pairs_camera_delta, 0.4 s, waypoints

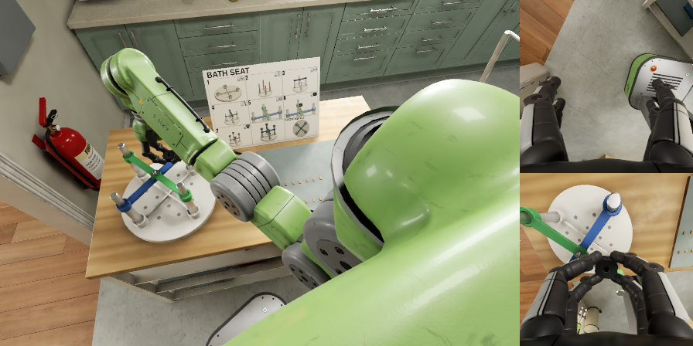R -249 -49 689, -1 55 84, 100 -7 5, 10, tips 19 -13 145, 18 13 145, -18 13 145, -18 -13 145. L -443 700 615, 0 54 84, 67 -62 40, 126, tips 18 74 147, 18 -74 147, -18 -74 147, -18 74 147. Base. Head -40 57. Camera 1630, 0 -54 -84

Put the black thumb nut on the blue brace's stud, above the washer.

R: position x=-62 y=+17 z=+8 rotation rx=+0.7 ry=-1.6 rz=-2.8 grip=-10 thumb thumb_x=-1 thumb_y=+3 thumb_z=-1 index index_x=+0 index_y=-4 index_z=-1 middle middle_x=+0 middle_y=-5 middle_z=-2 ring ring_x=+0 ring_y=+5 ring_z=-2 | L: position x=-1 y=+0 z=-1 rotation rx=+0.0 ry=-0.1 rz=+0.1 | base forward=+0 left=+0 turn_left=+0.0
